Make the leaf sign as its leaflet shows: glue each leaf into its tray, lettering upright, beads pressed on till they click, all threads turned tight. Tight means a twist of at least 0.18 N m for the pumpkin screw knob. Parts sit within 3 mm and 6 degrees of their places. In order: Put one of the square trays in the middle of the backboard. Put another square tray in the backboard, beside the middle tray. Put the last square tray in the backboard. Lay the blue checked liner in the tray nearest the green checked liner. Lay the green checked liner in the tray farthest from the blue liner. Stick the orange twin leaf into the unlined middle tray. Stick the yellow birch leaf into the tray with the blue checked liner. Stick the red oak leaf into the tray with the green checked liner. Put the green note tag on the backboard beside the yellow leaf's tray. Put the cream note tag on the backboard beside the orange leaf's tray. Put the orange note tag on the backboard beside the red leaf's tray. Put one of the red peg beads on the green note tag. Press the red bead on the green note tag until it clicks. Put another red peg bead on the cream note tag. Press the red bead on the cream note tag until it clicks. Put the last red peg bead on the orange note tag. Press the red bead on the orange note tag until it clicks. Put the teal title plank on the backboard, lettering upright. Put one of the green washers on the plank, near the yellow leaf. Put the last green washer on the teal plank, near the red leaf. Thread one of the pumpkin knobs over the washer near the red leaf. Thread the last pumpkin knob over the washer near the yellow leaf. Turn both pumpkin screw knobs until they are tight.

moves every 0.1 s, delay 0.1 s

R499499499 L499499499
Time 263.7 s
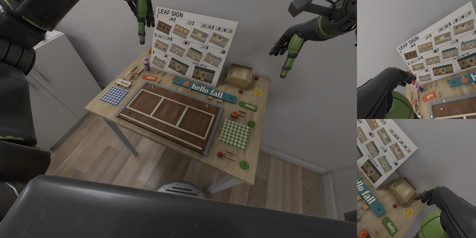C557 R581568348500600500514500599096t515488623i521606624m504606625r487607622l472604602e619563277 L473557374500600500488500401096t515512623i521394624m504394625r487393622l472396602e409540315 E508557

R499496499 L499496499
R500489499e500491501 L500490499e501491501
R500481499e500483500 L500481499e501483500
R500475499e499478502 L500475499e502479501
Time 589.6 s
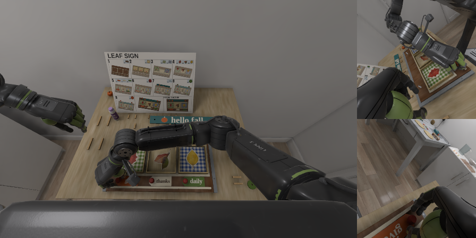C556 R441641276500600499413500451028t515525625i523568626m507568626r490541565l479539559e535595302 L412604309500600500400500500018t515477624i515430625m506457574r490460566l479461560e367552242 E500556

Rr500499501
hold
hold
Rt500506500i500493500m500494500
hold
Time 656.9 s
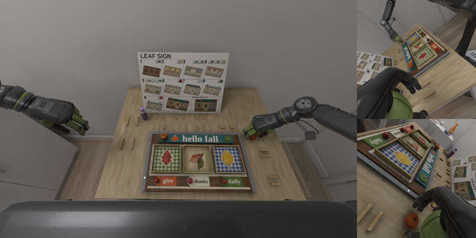C556 R591648325500600500400500501047t515516625i523578626m506578625r490540566l479539560e628569263 L410604308501600499400501499042t515481624i524425625m506425625r490460566l479461560e366553240 E500556

R500501499
R500499499500501500500
hold
hold
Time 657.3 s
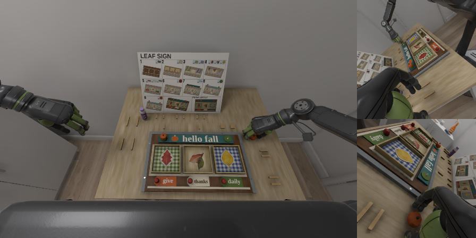C556 R591649325500600500400500502047t515516625i523578626m506578625r490540566l479539560e628569263 L410604308501600499400501499042t515481624i524425625m506425625r490460566l479461560e366553240 E500556

Rt500505500i500495500m500495500
hold
Rt500505500i500494500m500495500
Rt500504500i500494500m500495500
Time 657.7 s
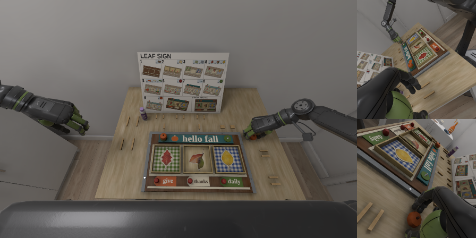C556 R591649325500600500400500502036t515521625i523572626m506573625r490540566l479539560e628569263 L410604308501600499400501499042t515481624i524425625m506425625r490460566l479461560e366553240 E500556

Rt500504500i500494500m500495500
Rt500505500i500494500m500495500
Rt500505500i500494500m500495500
Rt500505500i500494500m500495500
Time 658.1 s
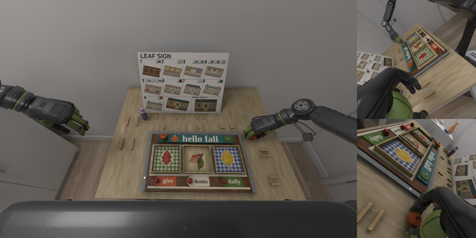C556 R591649325500600500400500502027t515525625i523566626m506567625r490540566l479539560e628569263 L410604308501600499400501499042t515481624i524425625m506425625r490460566l479461560e366553240 E500556

Rt500503499i500498499m500499499
Rt501510497i500496498m500497498r500500498l500500498
Rt501517495i499493497m500494497r500500497l500500497
Rt501518495i499491497m500492497r500500497l501500497
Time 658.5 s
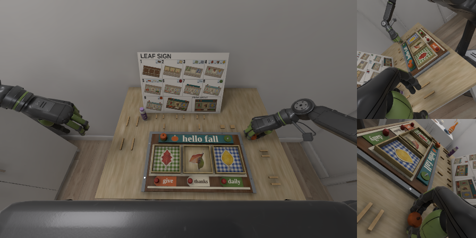C556 R591649325500600500400500502024t515526624i524565625m506567625r490540564l479539558e628569263 L410604308501600499400501499042t515481624i524425625m506425625r490460566l479461560e366553240 E500556

R500498499r500500497l501501497
R500494499r500500497
R499489499500499500500r500500497l500500498
R494481498500497500500t502517496i498492498r500500497l500500498
